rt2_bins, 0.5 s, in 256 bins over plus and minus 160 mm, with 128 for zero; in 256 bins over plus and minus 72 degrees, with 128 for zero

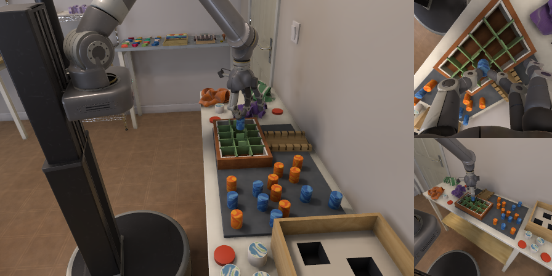R 546 -57 979, 0 0 -100, 85 53 0, 8, tips 0 -13 176, 30 95 177, 0 19 179, -30 95 176. Camera 198 -930 1453, 20 82 -53, 97 -26 -4

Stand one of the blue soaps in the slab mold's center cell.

0 128 128 106 128 128 128 255 128 128 128 128 128 128 128 128 128 128 128 128
